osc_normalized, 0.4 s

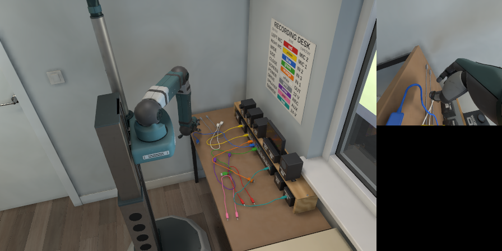R 358 460 76, 53 28 -80, 11 91 39, 17, tips 15 24 124, 15 69 125, 7 44 74. Base. Camera 86 -1004 1219, 11 79 -60, 98 -20 -9

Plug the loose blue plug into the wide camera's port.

[-0.030, -0.069, 0.041, 0.252, 0.280, -0.192, 0.64, 0.000, 0.000, 0.000, 0.000, 0.000, 0.000, 0.000, 0.000, 0.000, 0.000, 0.000, 0.000]
